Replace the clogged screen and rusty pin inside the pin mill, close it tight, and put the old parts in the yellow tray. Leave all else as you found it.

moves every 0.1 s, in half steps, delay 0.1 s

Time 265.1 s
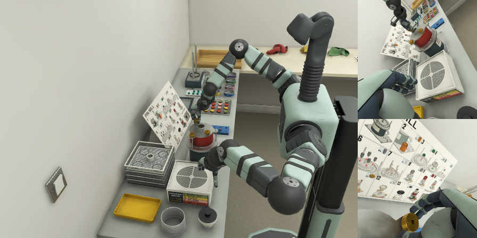C533 R514728589500600500452500588027t513519604i520558606m505559605r492534555e566628583 L522707461500600500532500405081t513511603i518411604m503410605r489410602e563647380

Ri500494500m500495500
R502498500500498500500t500501500i500499500m500495500
R502498500500494500500t500499500m500495500
R502500500500484500500t500503500i499496499m500499500
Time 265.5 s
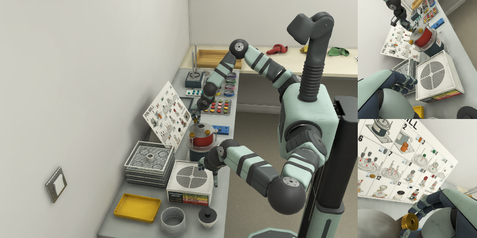C533 R514728590501600500450500587022t513520604i520555606m505554606r492534555e567628583 L522707461500600500532500405081t513511603i518411604m503410605r489410602e563647380

R502500500500472500500t501511498i499492498m500496498r500500498
R502500500498442500500t501516496i499490497m500495497
R502500500498414500500t501514496r500500497e571500579
R502500500498400500500
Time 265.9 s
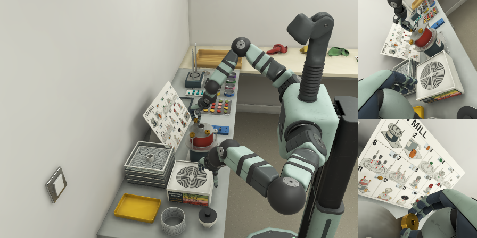C533 R514728590501600500426501568019t512522604i520554606m505553605r492534554e575627592 L522708461500600500532500405081t513511603i518411604m503410605r489410602e563647380

R502500500498398500500m500494498r500500498
R500500498498394500500t502514496r500500498
R500500496498388502500t502516495i498489497m500493497r500500498
R500500496498384502500t502518495m500493497r500500498
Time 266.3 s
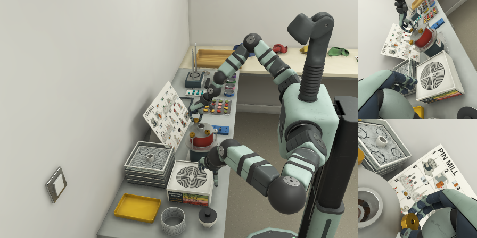C533 R514728590501600500400501501019t513521604i521554605m505553605r492534551e589631605 L522707462500600500532500405081t513511603i518411604m503410605r489410602e563647380

R500500496500382502500t502520494i498489497m500493497r500500498
R500498496500382502500r500500498
R502498498500382500500r500501498
R502498498500382500500
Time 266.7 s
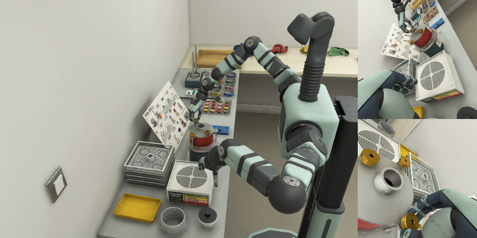C533 R514728589500600500433500426019t513521604i521554606m505552604r492534548e582636604 L522707461500600500532500405081t513511603i518411604m503410605r489410602e563647380

R502498498500382500500
R502498498500382500500
R502496498500382500500t501519494i498488496r499501499
R502496498500384500500
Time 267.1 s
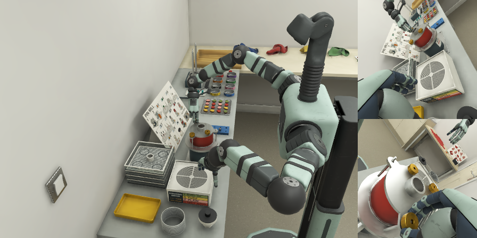C533 R514728589500600500512500401019t513522604i521554606m505553605r492535547e567646594 L522707461500600500532500405081t513511603i518411604m503410605r489410602e563647380

R502496498500384500500e439556436
R502496498502384500500
R502496498502384500500
R502496500502382500500
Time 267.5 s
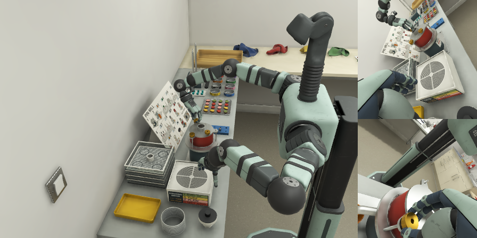C533 R514728589500600500588500452019t513523604i521555606m505553605r491536547e556655582 L522707461500600500532500405081t513511603i518411604m503410605r489410602e563647380

R502496500500382500500
R502496500500396500500
R502496500500422502500
R502496500500452502500
